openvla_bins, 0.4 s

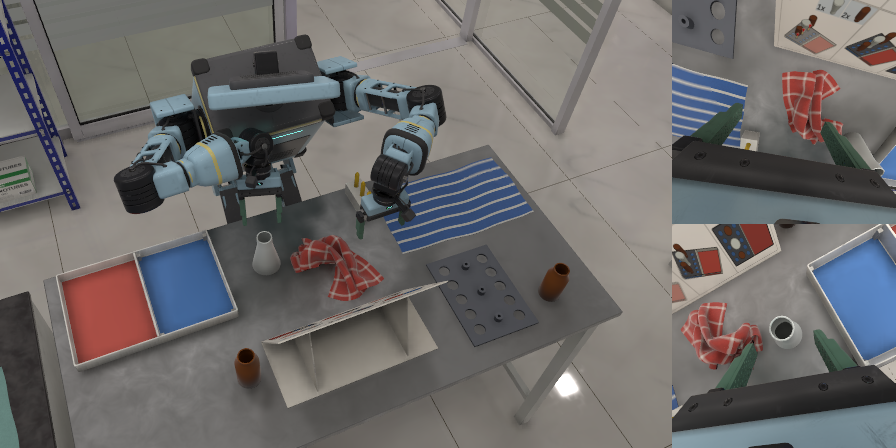R -197 -13 1706, 3 93 38, -99 8 -12, 80. L 117 7 1665, -4 62 79, -91 30 -28, 110. Base. Camera 2361, 4 -62 -79

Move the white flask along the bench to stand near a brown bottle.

130 147 139 127 130 128 144 128 128 128 128 128 128 255 128 128 128
